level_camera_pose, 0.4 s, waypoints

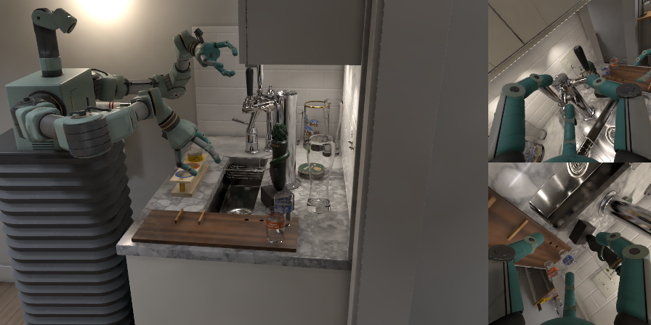R -123 504 1299, 60 79 15, 76 -62 20, 90, tips 0 -53 147, 46 26 147, -46 27 147. L -58 266 1583, 69 21 -70, -71 0 -70, 61, tips 0 38 147, 33 -19 147, -33 -19 146. Base. Camera 678, -1 37 93, 100 2 0
R469626575560579515576438520090t500500500i500500500m500500500 L486567646569521430429500430061t500500500i500500500m500500500 B500500500

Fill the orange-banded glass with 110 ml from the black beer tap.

R487628552560579514576438519091 L484567642568521430428500430061i501500500
